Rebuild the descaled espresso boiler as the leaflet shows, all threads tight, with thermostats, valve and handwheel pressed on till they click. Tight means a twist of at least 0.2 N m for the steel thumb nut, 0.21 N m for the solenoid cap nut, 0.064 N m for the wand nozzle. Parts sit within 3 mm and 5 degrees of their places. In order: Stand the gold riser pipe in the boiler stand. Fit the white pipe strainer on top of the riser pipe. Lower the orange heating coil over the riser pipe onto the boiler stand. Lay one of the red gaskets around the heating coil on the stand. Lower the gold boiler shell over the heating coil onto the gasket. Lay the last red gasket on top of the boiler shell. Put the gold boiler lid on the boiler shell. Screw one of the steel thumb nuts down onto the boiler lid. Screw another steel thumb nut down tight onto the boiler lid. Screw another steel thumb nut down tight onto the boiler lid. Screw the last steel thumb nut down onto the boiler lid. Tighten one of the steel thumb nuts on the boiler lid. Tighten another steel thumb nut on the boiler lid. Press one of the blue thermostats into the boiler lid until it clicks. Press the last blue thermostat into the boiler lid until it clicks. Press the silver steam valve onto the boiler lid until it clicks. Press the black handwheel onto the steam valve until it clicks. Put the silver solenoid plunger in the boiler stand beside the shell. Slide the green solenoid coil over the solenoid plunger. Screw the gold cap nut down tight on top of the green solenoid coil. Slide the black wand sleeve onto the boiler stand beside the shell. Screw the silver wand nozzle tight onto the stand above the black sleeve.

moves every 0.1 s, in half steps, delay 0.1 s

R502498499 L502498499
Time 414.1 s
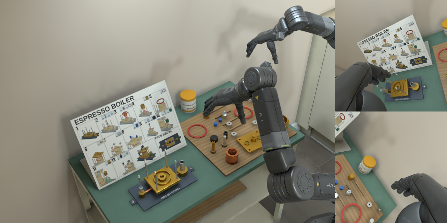C541 R584737594500600500415500553096t515488623i521606624m504606625r487607622l472604602e667726613 L537725497500600500585500448096t515512623i521394624m504394625r487393622l472396602e573723423

B501502500
B504507500
L502498499 B507515499
B511523499
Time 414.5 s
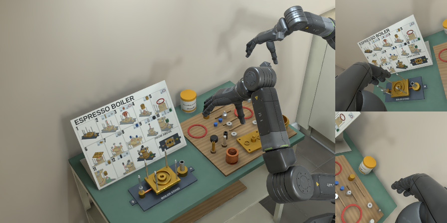C541 R583737594500600500415500553096t515488623i521606624m504606625r487607622l472604602e666726612 L536724497500600500585500448096t515512623i521394624m504394625r487393622l472396602e572723422

B515530498
B519536498
B522543498
B524548498
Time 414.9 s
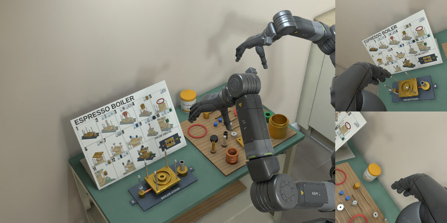C541 R570737586500600500415500553096t515488623i521606624m504606625r487607622l472604602e655726605 L523725489500600500585500447096t515512623i521394624m504394625r487393622l472396602e560723416

B527553497
B529557497
B530560497
B531563497
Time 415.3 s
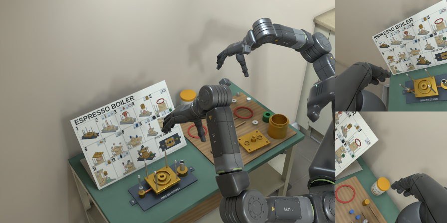C541 R549737574500600500416500554096t515488623i521606624m504606625r487607622l472604602e635726593 L501725477500600500585500447096t515512623i521394624m504394625r487393622l472396602e539723404

B532565497
B532565497
B533565497
R502498499 B532562497
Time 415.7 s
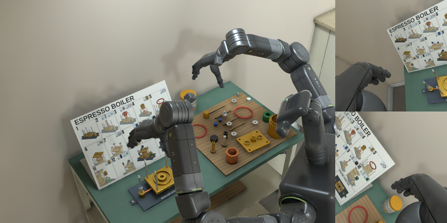C541 R524737558500600500416500554096t515488623i521606624m504606625r487607622l472604602e610726577 L475725462500600500584500446096t515512623i521394624m504394625r487393622l472396602e512723389

B531562497
B529558497
B527554497
B525549497
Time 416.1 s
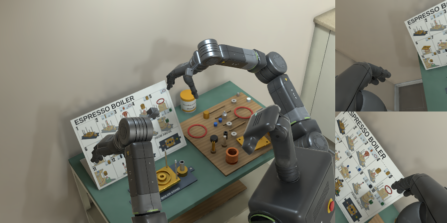C541 R500737545500600500417500555096t515488623i521606624m504606625r487607622l472604602e586726562 L450725449500600500584500445096t515512623i521394624m504394625r487393622l472396602e486723375

B523544498
B520539498
B516532498
B512525499
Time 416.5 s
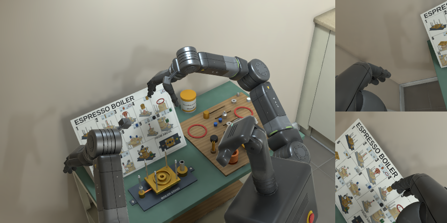C541 R483737536500600500417500556096t515488623i521606624m504606625r487607622l472604602e569726552 L432725440500600500583500444096t515512623i521394624m504394625r487393622l472396602e467723365

B509518500
B505511500
hold
hold
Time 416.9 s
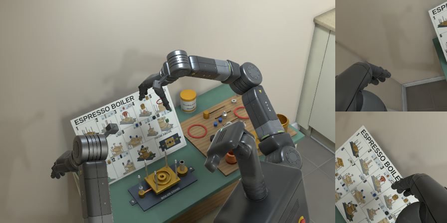C541 R476737532500600500417500556096t515488623i521606624m504606625r487607622l472604602e561726547 L426725436500600500583500444096t515512623i521394624m504394625r487393622l472396602e459723361

hold
hold
hold
hold
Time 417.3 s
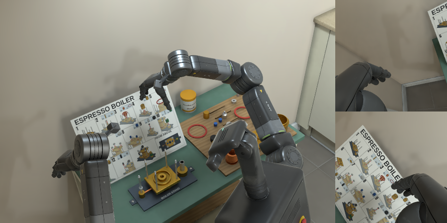C541 R477737532500600500417500556096t515488623i521606624m504606625r487607622l472604602e561726547 L426725437500600500583500444096t515512623i521394624m504394625r487393622l472396602e459723361

hold
hold
hold
R504490498 L504490498
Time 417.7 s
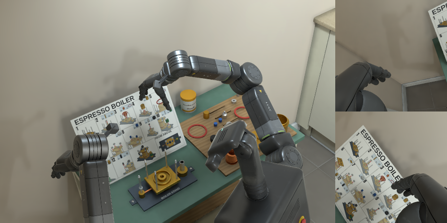C541 R477737532500600500417500556096t515488623i521606624m504606625r487607622l472604602e561726547 L426725437500600500583500444096t515512623i521394624m504394625r487393622l472396602e459723361

R506478498e498488496 L506478498e489500511
R507462497501500502500e501474493 L507462497501500502500e487492514
R507450497e504460490 L507452497e492478512
R507446497e503454486 L507446497e497468514
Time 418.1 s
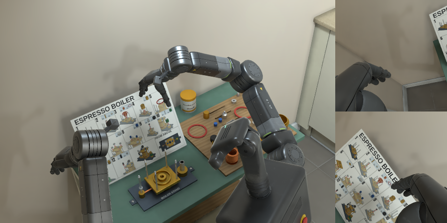C541 R477731532499600500417499556096t515488623i521606624m504606625r487607622l472604602e561723546 L427719436500600501583501444096t515512623i521394624m504394625r487393622l472396602e458722363

R504438498e501448482 L504438498e500462520
R501444502e504448483 L503444501500500500500e501460517
R500450500e505450485 L501448502e503460512
R502454499e505454487 L501454502e506460508
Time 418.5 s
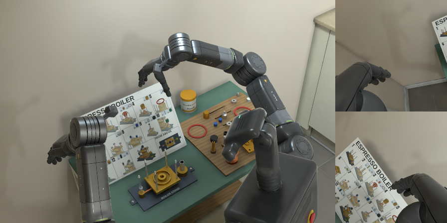C541 R478719531500600500417500556096t515488623i521606624m504606625r487607622l472604602e562713543 L428708436500600501583501444096t515512623i521394624m504394625r487393622l472396602e458714366

R502454499501500502500e505454487 L502454499e506462508
R501458502e504460490 L502458499e504466509
R501458502e502460490 L503458501e504466509
R501454502500500500500e504454488 L501454502e505462511
